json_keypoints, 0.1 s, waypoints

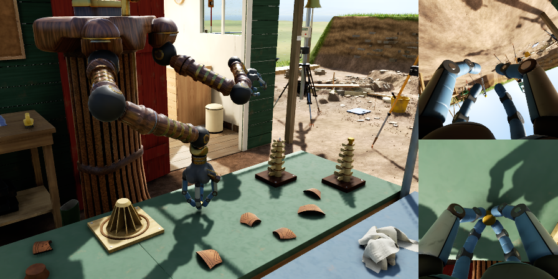R 511 -244 41, 0 0 -100, -95 -32 0, 22, tips 0 -20 178, 22 0 179, 0 22 179, -20 0 179. L 430 850 306, 38 66 -64, -92 34 -20, 48, tips 0 34 179, 34 0 179, 0 -34 179, -34 0 179. Base. Camera 1078 -1436 769, -38 87 -33, 92 40 0
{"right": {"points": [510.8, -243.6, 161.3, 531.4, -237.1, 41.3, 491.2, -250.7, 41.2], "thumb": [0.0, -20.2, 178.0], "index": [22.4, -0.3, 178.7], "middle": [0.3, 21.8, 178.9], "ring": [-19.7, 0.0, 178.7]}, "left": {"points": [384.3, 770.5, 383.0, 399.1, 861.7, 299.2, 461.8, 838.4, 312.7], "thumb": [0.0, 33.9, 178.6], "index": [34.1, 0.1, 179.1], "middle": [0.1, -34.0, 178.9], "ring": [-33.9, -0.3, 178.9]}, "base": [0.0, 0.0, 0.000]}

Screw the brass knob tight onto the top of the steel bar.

{"right": {"points": [518.2, -187.0, 215.9, 548.4, -190.2, 99.0, 521.8, -199.4, 95.8], "thumb": [0.0, -8.5, 172.2], "index": [3.2, 0.6, 168.3], "middle": [0.2, 2.8, 168.5], "ring": [-0.7, 0.0, 167.8]}, "left": {"points": [383.9, 770.5, 383.1, 398.7, 861.7, 299.2, 461.3, 838.5, 312.7], "thumb": [0.0, 34.0, 178.6], "index": [34.3, 0.1, 178.9], "middle": [0.0, -34.5, 179.1], "ring": [-33.3, -0.3, 178.9]}, "base": [-0.1, -0.3, 0.000]}
